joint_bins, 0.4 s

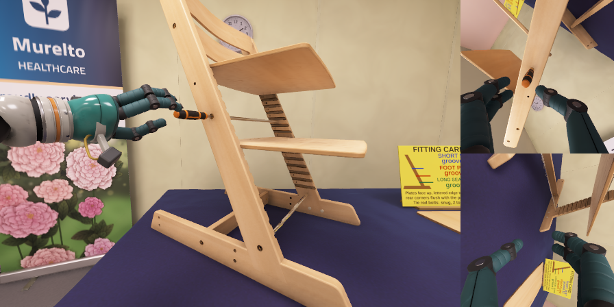R joints 1 91 -13 119 35 -17 51, 485 -388 221, 83 25 -49, 47 15 87, 46, tips 0 -32 145, 12 31 147, -12 32 146. L joints 95 82 -107 120 129 39 -85, 569 183 379, 85 -53 3, 43 65 -63, 38, tips 0 6 143, 12 -51 147, -12 -48 147. Torso joints 484. Base. Head 5 7. Camera 200 9 362, 99 9 -13, 9 -100 0

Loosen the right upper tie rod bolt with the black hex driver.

130 127 126 127 128 128 127 94 128 128 128 128 128 128 128 128 128 152 129 104 125 123 124 46 76 128 128 128 128 128 128 128 128 128 129 128 128 128 128 128
